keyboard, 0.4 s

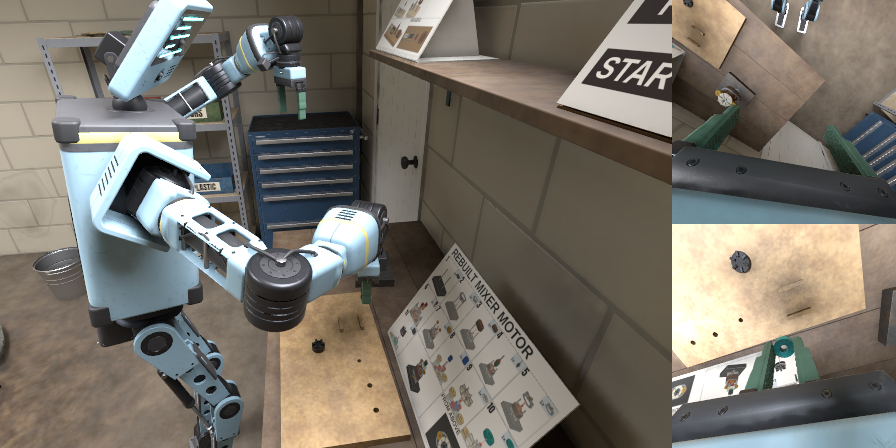R 59 583 708, 0 100 -1, -1 1 100, 24. L -132 230 1106, 0 100 0, -54 0 84, 110. Base. Camera 1547, -1 48 88, 100 2 0

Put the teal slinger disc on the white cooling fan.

R> d16 r26 w105 x11
